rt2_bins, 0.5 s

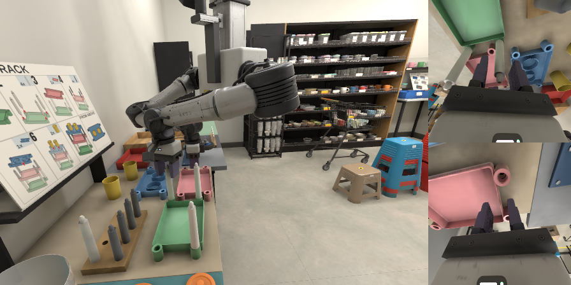R 282 53 907, 0 0 -100, -59 -80 0, 30. L 468 177 987, 0 0 -100, 47 -88 0, 42. Base. Camera 711 714 1280, -60 -73 -33, -76 65 -4

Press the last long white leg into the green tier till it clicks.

0 128 128 128 128 128 128 174 158 137 174 128 128 128 141 128 128 128
